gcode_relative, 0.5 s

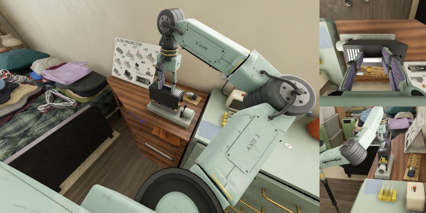R 648 141 1013, 0 0 -100, 20 98 0, 49. Camera 232 27 1320, 65 24 -72, 34 -94 0

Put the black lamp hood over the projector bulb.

G91 G1 X0.4 Y0.2 Z-33.4 A0.0 B0.0 C0.0 S39.8
